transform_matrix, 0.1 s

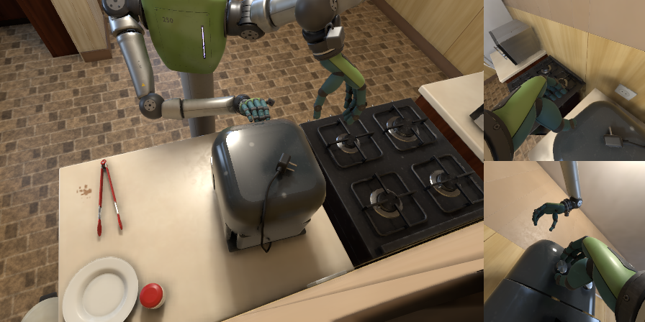R 433 298 230, 95 31 0, 0 -1 100, 34, tips 15 22 124, 21 72 125, 4 70 125, -12 69 122, -28 76 110. L 542 433 426, 39 -7 -92, 2 -100 8, 61, tips 15 -9 125, 21 -85 125, 4 -84 125, -13 -85 122, -28 -87 109. Camera 954 230 876, -52 1 -86, -8 100 6
right matrix: -0.312 0.000 0.950 0.433 0.950 -0.006 0.312 0.298 0.006 1.000 0.001 0.230; gripper: 0.034; thumb: 0.015 0.022 0.124; index: 0.021 0.072 0.125; middle: 0.004 0.070 0.125; ring: -0.012 0.069 0.122; little: -0.028 0.076 0.110
left matrix: 0.918 0.024 0.395 0.542 0.055 -0.996 -0.069 0.433 0.392 0.085 -0.916 0.426; gripper: 0.061; thumb: 0.015 -0.009 0.125; index: 0.021 -0.085 0.125; middle: 0.004 -0.084 0.125; ring: -0.013 -0.085 0.122; little: -0.028 -0.087 0.109

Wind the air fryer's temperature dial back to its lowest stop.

right matrix: -0.312 0.001 0.950 0.434 0.950 -0.005 0.312 0.298 0.005 1.000 0.001 0.230; gripper: 0.026; thumb: 0.015 0.026 0.124; index: 0.021 0.068 0.125; middle: 0.004 0.065 0.125; ring: -0.012 0.063 0.122; little: -0.028 0.072 0.110
left matrix: 0.918 0.024 0.395 0.541 0.055 -0.996 -0.069 0.433 0.392 0.085 -0.916 0.426; thumb: 0.015 -0.009 0.124; middle: 0.004 -0.083 0.125
